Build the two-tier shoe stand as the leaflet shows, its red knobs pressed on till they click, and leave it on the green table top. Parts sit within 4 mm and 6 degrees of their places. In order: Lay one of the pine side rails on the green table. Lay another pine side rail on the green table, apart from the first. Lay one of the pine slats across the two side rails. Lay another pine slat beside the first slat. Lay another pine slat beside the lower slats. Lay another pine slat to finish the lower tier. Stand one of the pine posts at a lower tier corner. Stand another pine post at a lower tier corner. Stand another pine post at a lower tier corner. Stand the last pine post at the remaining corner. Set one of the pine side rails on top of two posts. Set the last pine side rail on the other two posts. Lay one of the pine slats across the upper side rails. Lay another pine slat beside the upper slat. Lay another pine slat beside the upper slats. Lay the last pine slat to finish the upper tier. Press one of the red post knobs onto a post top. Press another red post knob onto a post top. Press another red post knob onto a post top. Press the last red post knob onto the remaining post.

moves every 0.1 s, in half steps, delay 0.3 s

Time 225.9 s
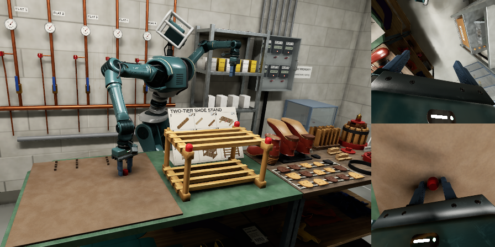C517 R443646510499600500438499421040e420534553 L592548721500600500532500595110e541499775

hold
hold
hold
hold
hold
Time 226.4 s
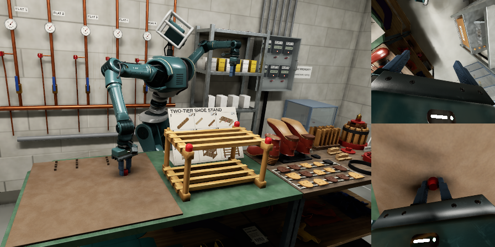C517 R443646510499600500438499421027e420535553 L592548721500600500532500595110e541499775

hold
R505472503500496500500e482494515
R513442506500490500500
R529420511500480500500
R544412517500472500500
R555410520500466500500
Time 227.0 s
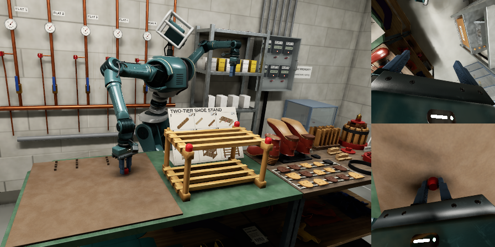C517 R444643510499600500440499420027e419534554 L592548720500600500532500595110e541499775

R556410522502464499500
R556412522502462499500e489484516
R556412522500464500500e490490514
R558410521500464500500e493492511
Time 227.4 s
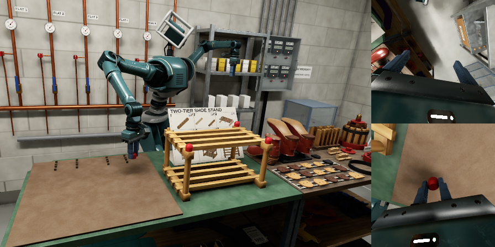C517 R453624513499600499458499409027e414527559 L592548721500600500532500595110e541499775

R556410522502464499500
R556412522502464499500
R556414522500464500500
R558422521500462500500
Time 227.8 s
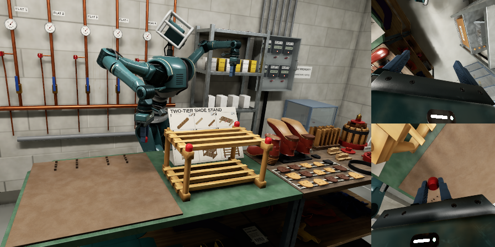C517 R463608517499600499480499402027e411524563 L592548721500600500532500595110e541500775

R558432521502464499500
R558458521502464499500
R555484520500464500500
R548510518500468500500
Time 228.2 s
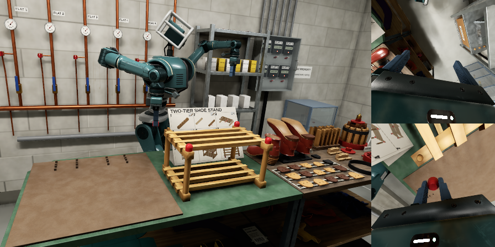C517 R477588522499600499509499400027e413523562 L592548721500600500532500595110e541500775

R539526515500476500500
R524534509500486500500
R509532503500494500500
R503522501
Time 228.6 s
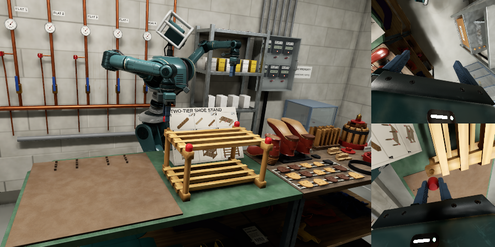C517 R487586526499600500533500406027e418525556 L592548721500600500532500595110e541500775

R500510500e499508498
R500504500
hold
R500500500
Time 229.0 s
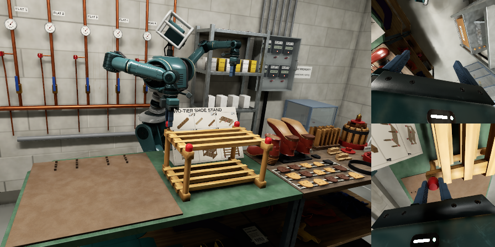C517 R489591527499600500537500407027e420527554 L592548721500600500532500595110e541500775

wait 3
R500508500
R500516500
R500520500
R500520500
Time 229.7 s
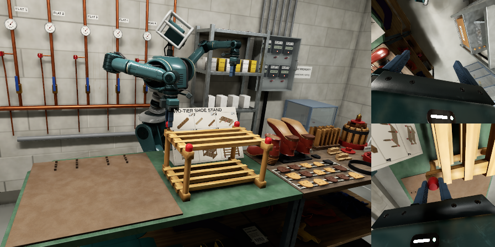C517 R489592527499600500537500407027e420528554 L592548721500600500532500595110e541500775

R500520500
R502520499
R500524500
R500532500
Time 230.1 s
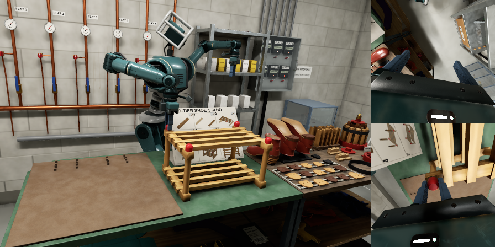C517 R489596527499600499537500407027e421528554 L592548721500600500532500595110e541500775

hold
hold
R500524500
hold
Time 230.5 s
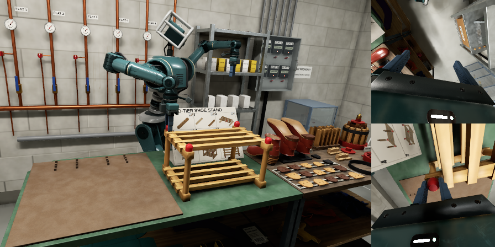C517 R490597527500600499537499407027e421528553 L592548721500600500532500595110e541500775

R500522500
R500512500
R500500500502498499513
R500498500
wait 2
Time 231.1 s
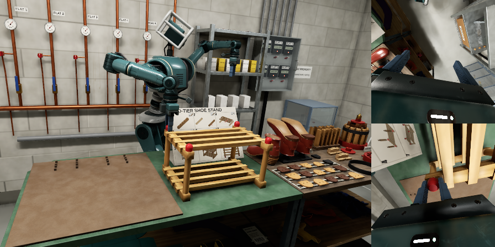C517 R490597527499600500537500407027e421528553 L592548721500600500532500595110e541500775

R499496498
R499476498
R501450502
R499428511
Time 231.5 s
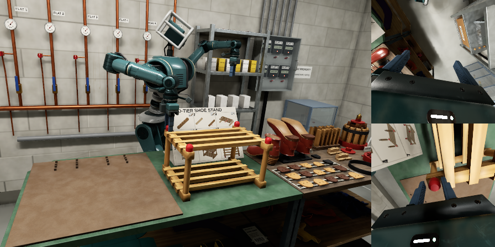C517 R490597527499600500538500407040e421528553 L592548721500600500532500595110e541500775

R497418522
R493420536e482496515
R490428546e484498514
R490440547e487500511
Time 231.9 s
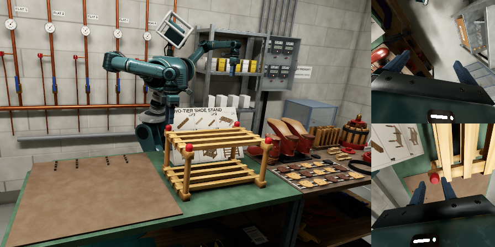C517 R489585529500600500538500407040e420527554 L592548721500600500532500595110e541500775

R493452542e490496509
R494466534
R496476525
R498486513500500500500
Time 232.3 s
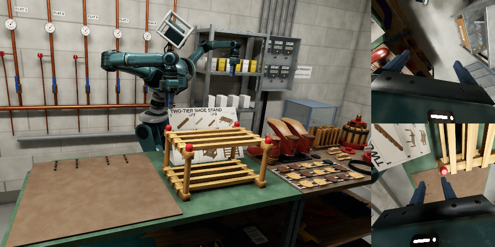C517 R488571538500600500537500407040e416526557 L592548721500600500532500595110e541499775

R499496504
hold
hold
hold
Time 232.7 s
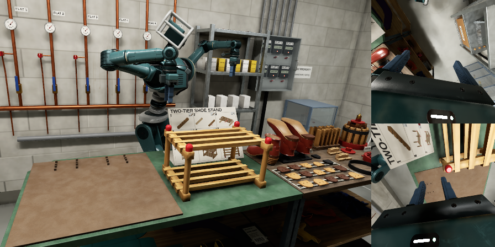C517 R487566542500600500537500407040e415525559 L592548721500600500532500595110e541500775

hold
hold
hold
hold
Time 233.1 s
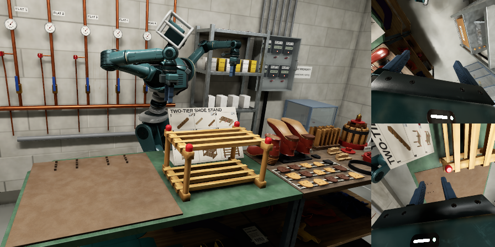C517 R487567542500600500537500407040e415525559 L592548721500600500532500595110e541500775

hold
hold
hold
hold
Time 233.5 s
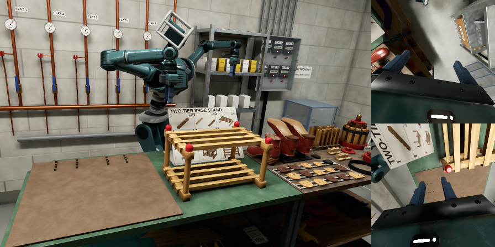C517 R487567542500600500537500407040e415525559 L592548721500600500532500595110e541500775

done
